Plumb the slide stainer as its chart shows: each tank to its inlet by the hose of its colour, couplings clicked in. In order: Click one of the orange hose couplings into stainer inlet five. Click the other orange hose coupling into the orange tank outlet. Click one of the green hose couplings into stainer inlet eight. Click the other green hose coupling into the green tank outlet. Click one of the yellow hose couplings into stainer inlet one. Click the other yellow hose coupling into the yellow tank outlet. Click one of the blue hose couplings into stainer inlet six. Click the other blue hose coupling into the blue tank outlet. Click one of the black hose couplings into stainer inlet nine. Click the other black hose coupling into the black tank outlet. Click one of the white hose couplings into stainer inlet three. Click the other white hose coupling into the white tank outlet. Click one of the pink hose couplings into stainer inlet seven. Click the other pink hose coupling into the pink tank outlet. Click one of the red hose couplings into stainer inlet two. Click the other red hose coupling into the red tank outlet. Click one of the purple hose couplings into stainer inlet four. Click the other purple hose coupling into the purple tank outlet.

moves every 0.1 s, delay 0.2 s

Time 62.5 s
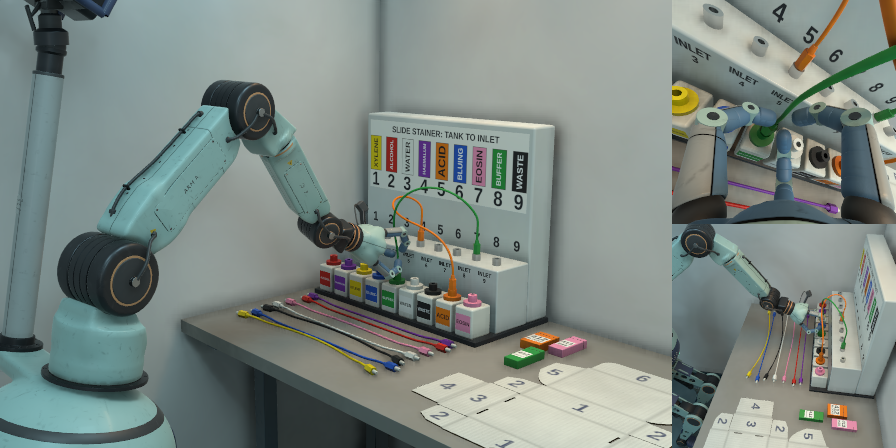C512 R535617708571540558564498423020t500482633i516509633m485509633e455529624

R480493471498501501500t500493500i505503500
R483500463495501503500t500494500i505503500m495503500
R486509453492502505500
R490516446489502506500
R492518446487501506500
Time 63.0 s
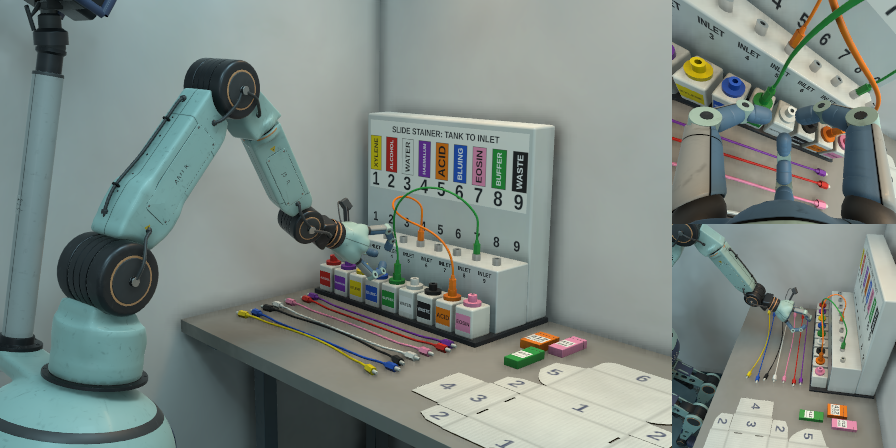C512 R524617688570548553563495422031t500476633i520512633m479512633e450518615

R492519445486500507500
R492518446485499508500
R492519446483498509500
R493518446482496510500
R493518448482495511500
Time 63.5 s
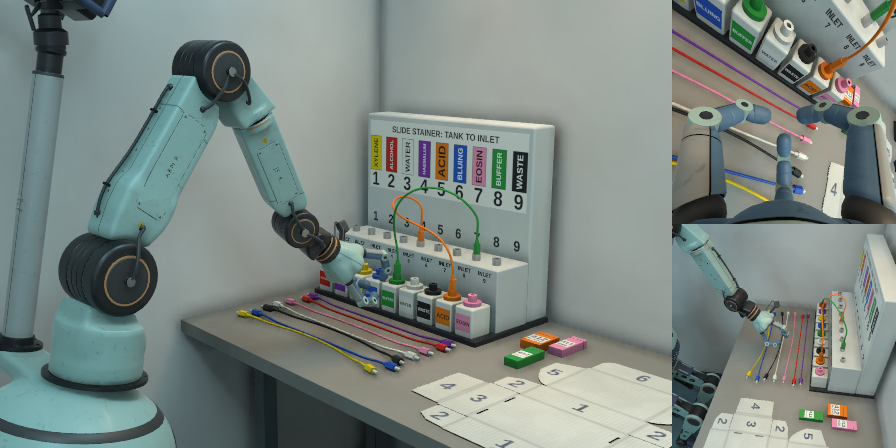C512 R520626661562567540566484426032t500476633i521512633m479512633e447511604

R494517449482494513500
R494516451482492515500
R495517452483491517500
R496518454484490518500
R498521464486489518500
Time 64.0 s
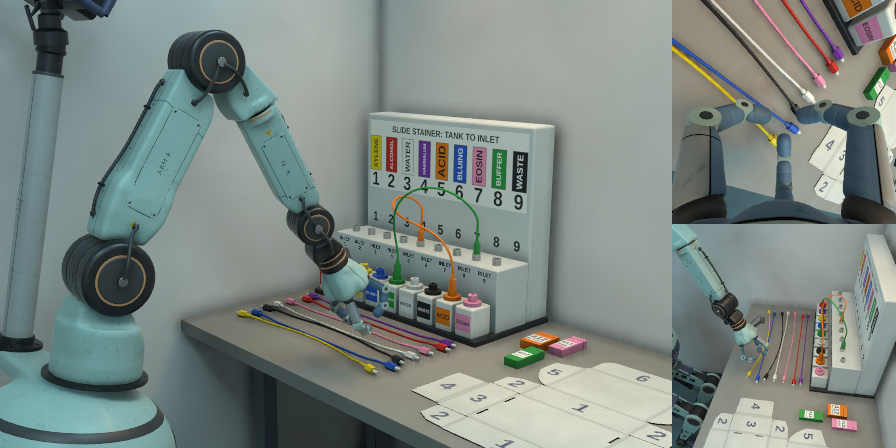C512 R515636634538590522579480442032t500476633i521512633m479512633e448509597

R499522477488489517500
R501518488492492513500
R501512496495495508500
R500507500
R500502501499499501500
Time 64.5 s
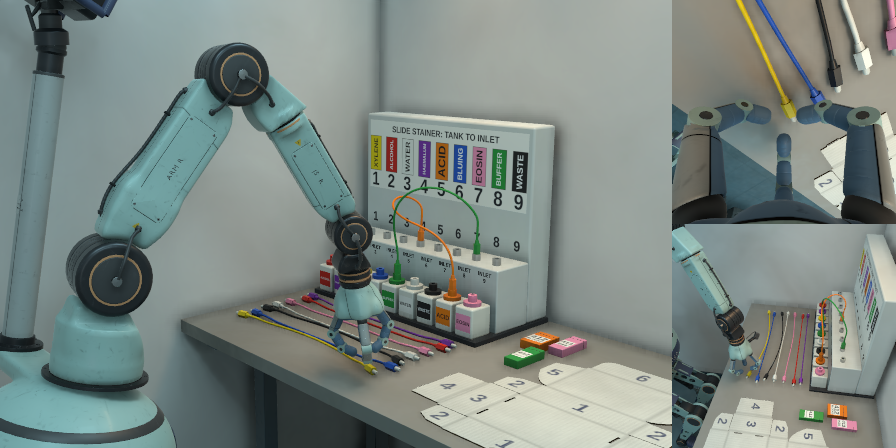C512 R513646622510599508591494460032t500476633i521512633m479512633e458515598

hold
R500500500
hold
R500501501501502499500
R499502502501505499500
R499502503501508499500
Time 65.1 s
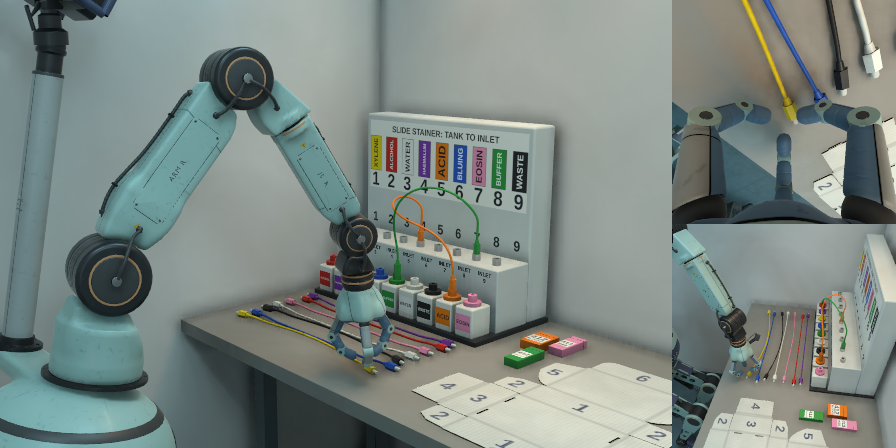C512 R513646622510599508591494459032t500476633i521512633m479512633e459515598

R499503503501510499500
R498503504501511499500
R498504504501511498500
R498504504502511498500
R498505505502511499500
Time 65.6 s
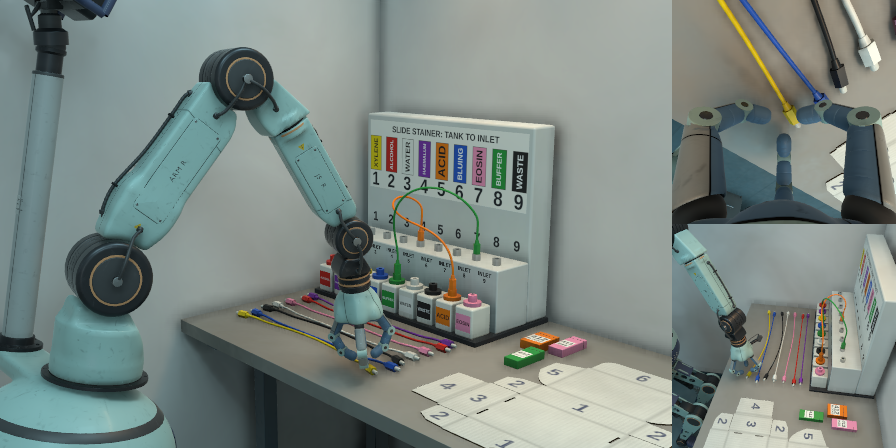C512 R513648624514599508582493443032t500476633i521512633m479512633e458516599

R498507507502508499500
R498510507502506499500t500506500i495497500m505497500
R499511505i491495500m510494500
R501511503t500506500i494496500m509495500
Rt500504500i495497500m505497500
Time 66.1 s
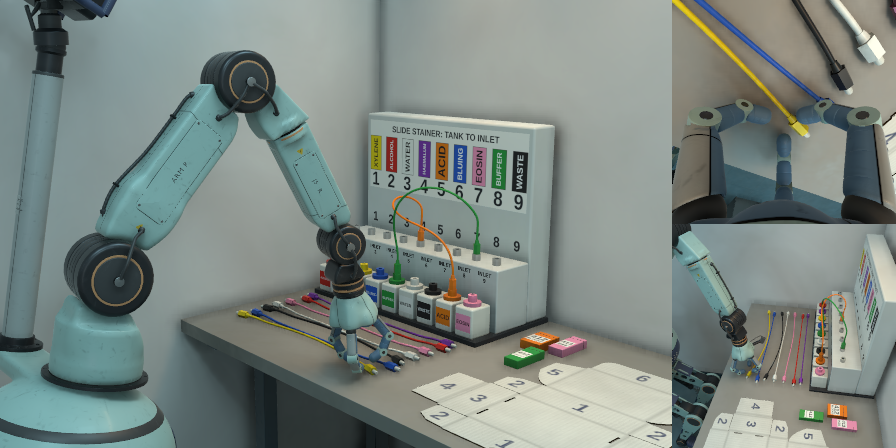C512 R512652627517598509573494432024t500480633i517510633m483510633e460518602

Ri500500499m503498501
R500503500500500499500t500503501m503498501
Rt500503500
Rt500504501m503498501
R501503500t500504501m503498501
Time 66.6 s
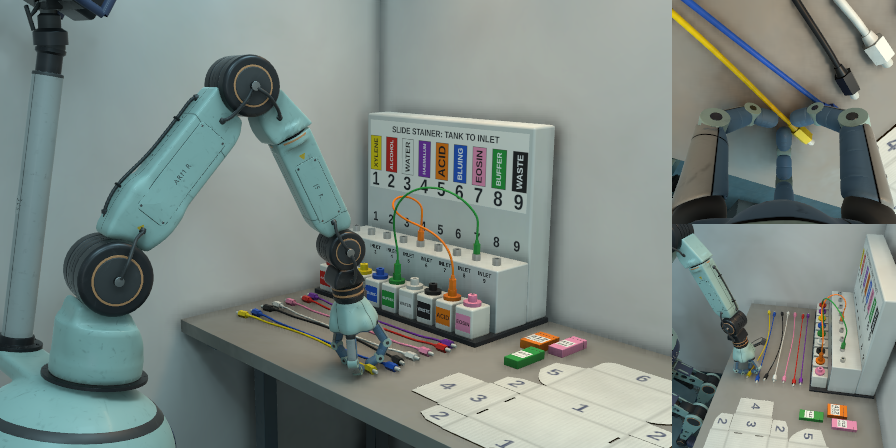C512 R512653627517598509573493432012t500485632i515508632m491505632e461518602

Rm503498501
Rt500503501m503498501
Rt500504501m503498501
R500503500m503498501
Rt500504500m504498500
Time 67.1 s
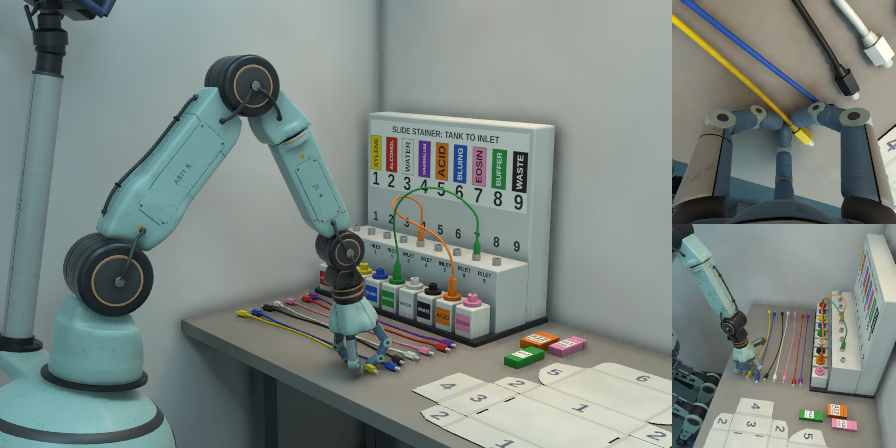C512 R512653627517598509573493432005t500491632i515508632m495503632e461518602

Rt500505500m504497500
Rm504497500
Rt500505500
Rt500506499m500499499
hold
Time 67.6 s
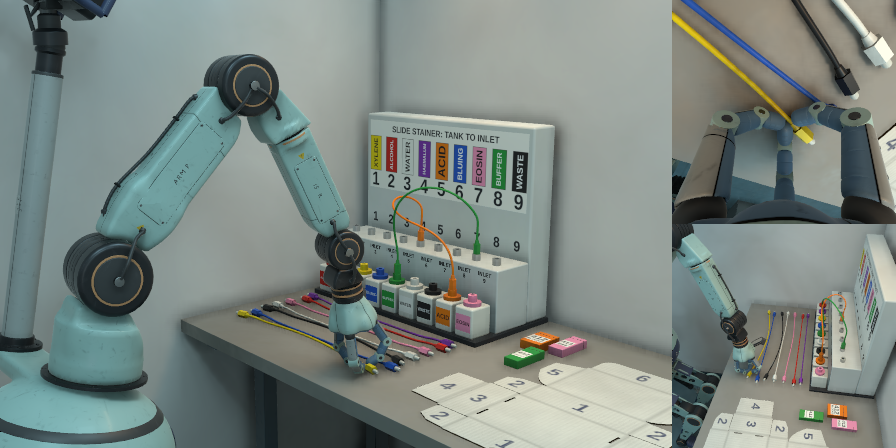C512 R512653628517598509573493432004t500493634i516509633m496504633e460518602

Rt500506499m500498499
Rt500502498i497498499m503495498
Rt500505496i493496496m507492495
Rt500508494i489494493m511490491
Rt500509494i489494493m511491491
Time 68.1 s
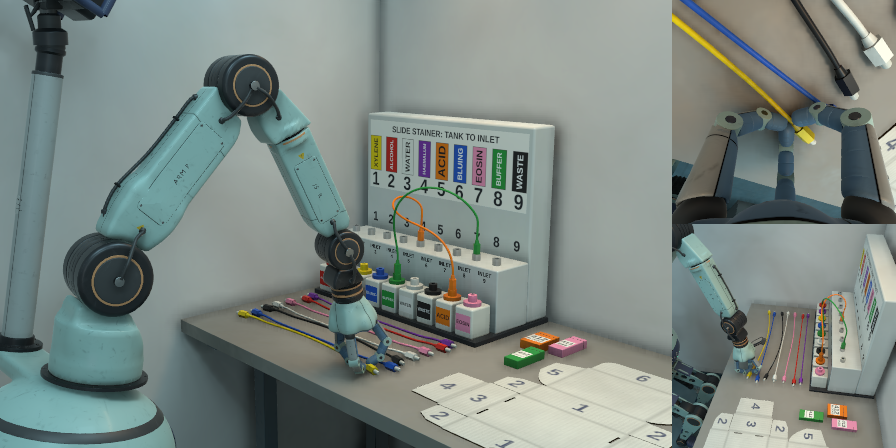C512 R512653628517598509573493432003t500494633i515508632m496505633e461518602

hold
hold
R500495499502503498500t500512491i485492489m515488486
R500485499504507495500t500514489i482490486m518487483
R501470498508512491500t500513489i484491487m517488484
